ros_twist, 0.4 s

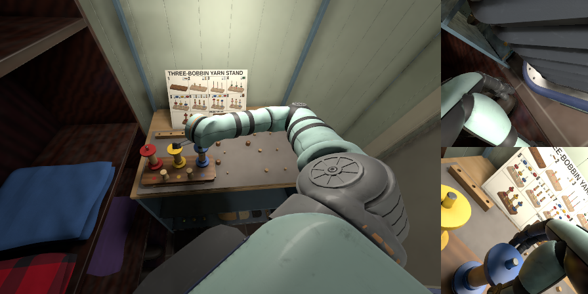R 425 -215 981, 0 0 -100, 88 -48 0, 55, tips 12 4 105, 20 72 105, 5 72 105. L 39 246 466, -25 13 -96, -85 44 28, 81, tips 13 10 103, 18 -89 104, 3 -90 105. Base. Head -36 48. Camera 86 -46 1436, 50 -39 -77, -58 -81 3

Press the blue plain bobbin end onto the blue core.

right_twist: {linear: {x: 0.001, y: 0.001, z: 0.026}, angular: {x: 0.00, y: 0.00, z: -0.04}}
right_gripper: {position: 0.067}
right_thumb: {thumb_x: 0.000, thumb_y: -0.010, thumb_z: 0.000}
right_index: {index_x: 0.000, index_y: 0.017, index_z: 0.000}
right_middle: {middle_x: 0.000, middle_y: 0.015, middle_z: 0.000}
left_twist: {linear: {x: 0.000, y: 0.000, z: 0.000}, angular: {x: 0.00, y: 0.00, z: 0.00}}
left_gripper: {position: 0.081}
left_thumb: {thumb_x: 0.000, thumb_y: 0.000, thumb_z: 0.000}
left_index: {index_x: 0.000, index_y: 0.000, index_z: 0.000}
left_middle: {middle_x: 0.000, middle_y: 0.000, middle_z: 0.000}
cmd_vel: {linear: {x: 0.000, y: 0.000}, angular: {z: 0.000}}
head: {pan: 0.00, tilt: 0.00}
